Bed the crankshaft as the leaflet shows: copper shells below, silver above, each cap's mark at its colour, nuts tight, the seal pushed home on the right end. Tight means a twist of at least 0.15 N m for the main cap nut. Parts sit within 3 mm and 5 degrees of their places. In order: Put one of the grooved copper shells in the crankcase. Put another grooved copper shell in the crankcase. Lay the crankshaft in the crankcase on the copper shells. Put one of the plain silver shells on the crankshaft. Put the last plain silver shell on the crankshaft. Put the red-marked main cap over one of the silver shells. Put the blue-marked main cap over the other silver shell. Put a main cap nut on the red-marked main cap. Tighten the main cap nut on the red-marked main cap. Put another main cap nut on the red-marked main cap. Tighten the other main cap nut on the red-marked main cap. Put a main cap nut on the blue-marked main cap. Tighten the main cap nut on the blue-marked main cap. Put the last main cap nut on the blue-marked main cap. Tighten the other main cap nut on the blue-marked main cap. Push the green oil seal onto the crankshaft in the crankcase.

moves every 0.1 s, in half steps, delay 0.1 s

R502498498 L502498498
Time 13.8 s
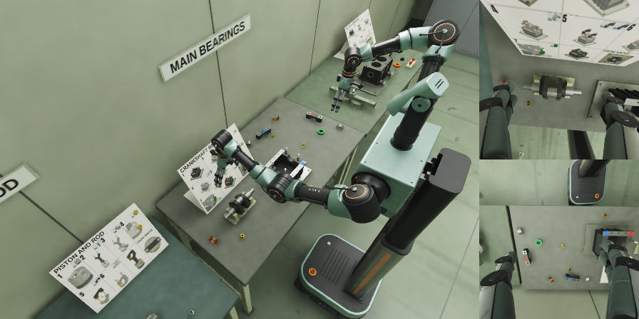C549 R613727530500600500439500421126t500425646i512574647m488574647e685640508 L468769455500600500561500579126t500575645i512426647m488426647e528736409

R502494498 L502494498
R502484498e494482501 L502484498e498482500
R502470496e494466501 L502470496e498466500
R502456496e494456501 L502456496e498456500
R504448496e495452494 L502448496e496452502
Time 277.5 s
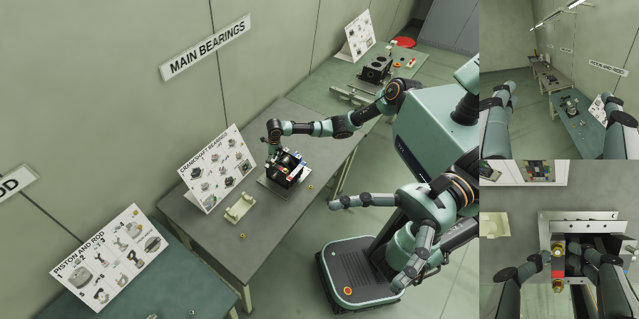C549 R527783485500600500561500579027t500477645i512522647m488522647e606733489 L544609298410517460460506592126t500575645i512426647m488426647e587676311

R553484485500436500500
R557494482500422500500
R557496484500420500500
R557498484500418498500
R557500482500418498500
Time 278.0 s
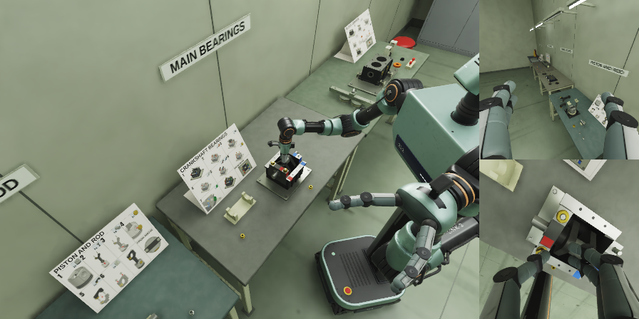C549 R541779481500600501504499600027t500477645i512522647m488522647e617736494 L544609298410517460460506592126t500575645i512426647m488426647e587676311

R557500482500416500500
R555498485500418500500
R557498484500418498500
R557502482500418498500
R555510483500418500500
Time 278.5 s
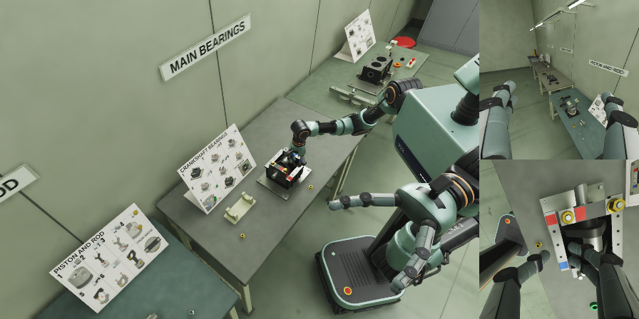C549 R556779476500600501432499574027t500477645i512522647m488521647e629737497 L544609298410517460460506592126t500575645i512426647m488426647e587677311

R551518485500418500500
R545528488500418498500
R539538488500418498500
R533544491500418498500
R529548491500416498500
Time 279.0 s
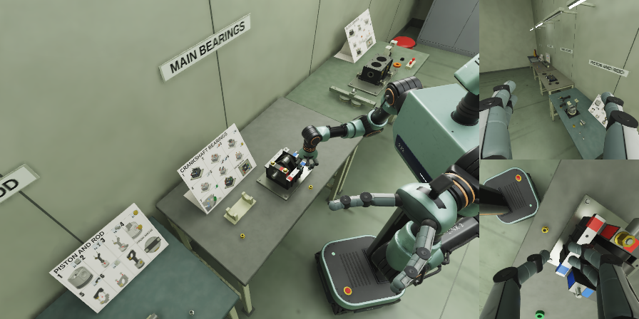C549 R567787472500600501400500506027t500477645i512522647m488521647e642739496 L544609298410517460460506592126t500575645i512426647m488426647e587677311

R527548493500418500500
R525548494500420500500
R525550494500418500500
R524550494500418500500
R524548494500422500500
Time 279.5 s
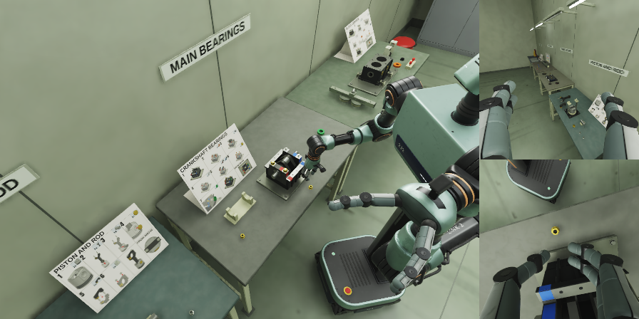C549 R574801470500600501424500435027t500477645i512522647m488521647e651741490 L544609298410517460460506592126t500575645i512426647m488426647e587677311

R520542494500430500500
R516534496500442500500
R512524499500458500500
R508512499500478500500
R504502500500494500500
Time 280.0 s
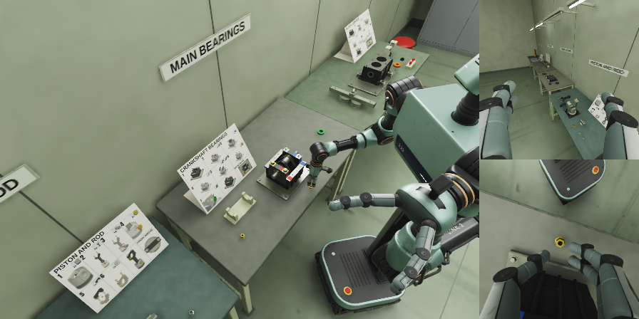C549 R578811469500600501468501405027t500477645i512522647m488521647e655742485 L544609298410517460460506592126t500575645i512426647m488426647e587677311

hold
hold
R500520500498502500500
R498542502498504500500
R498548502
R500544500
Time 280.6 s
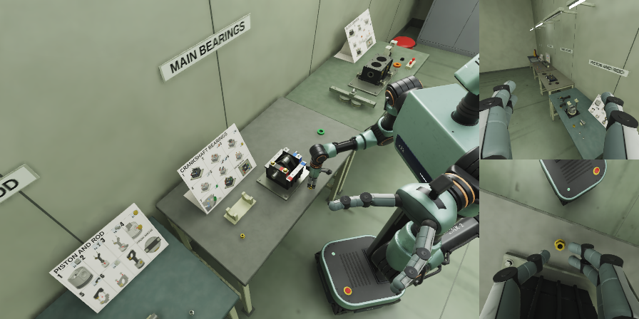C549 R578815469500600500467500405027t500477645i512522647m488521647e655742484 L544609298410517460460506592126t500575645i512426647m488426647e587677311

R502532500
R502518500
R502506500
R502502500
hold
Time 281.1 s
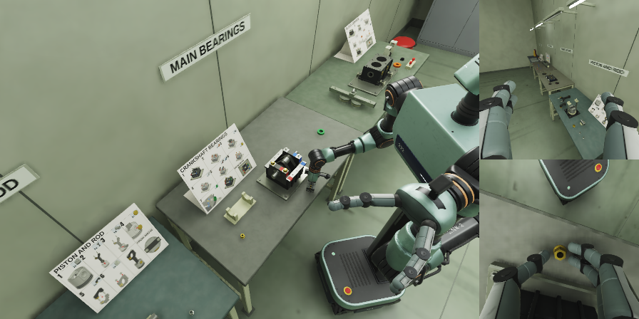C549 R578823469500600500467500406027t500477645i512522647m488521647e653743482 L544609298410517460460506592126t500575645i512426647m488426647e587677311

hold
Rt500504500i500496500m500495500
Rt500505500i500495500
Rt500505500i500495500m500495500
Rt500505500i500495500m500495500
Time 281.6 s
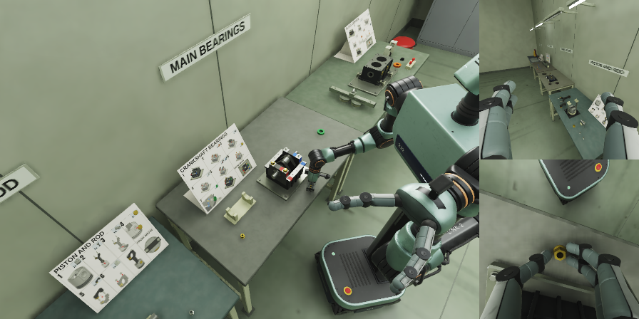C549 R578823469500600500467500406019t500481645i512518647m488518647e653743481 L544609298410517460460506592126t500575645i512426647m488426647e587677311

Rt500505500i500495500m500495500
Rt500505500i500495500m500495500
Rt500505500i500495500m500494500
Rt500502499i500499499m500498499
Rt500504498i500497498m500497498
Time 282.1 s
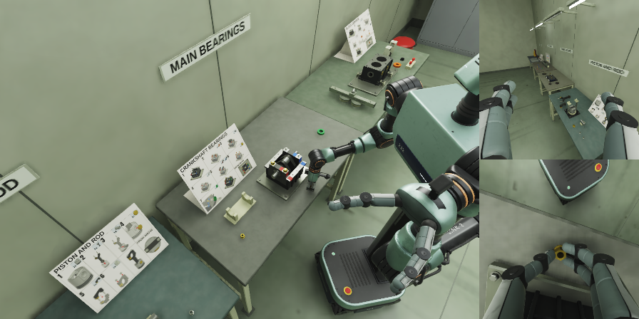C549 R578823469500600500467500406009t500486646i512513647m488512648e653743481 L544609298410517460460506592126t500575645i512426647m488426647e587677311

Rt500508496i500495497m500494497
Rt500509496i500494497m500493497
Ri500493498
Rt500507497
hold
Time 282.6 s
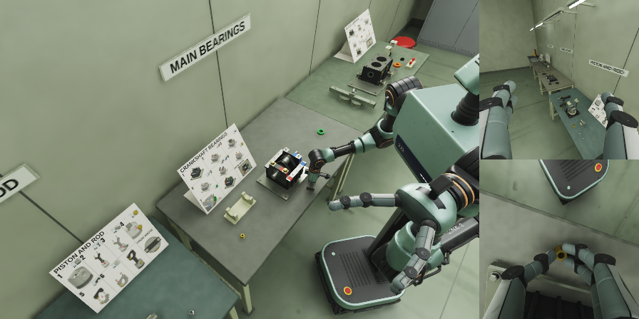C549 R578823469500600500467500406008t500488645i512513646m488512647e653743482 L544609298410517460460506592126t500575645i512426647m488426647e587677311

hold
R502486502
R500472502500496500500
R497450506500472500500
R495430513500444500500
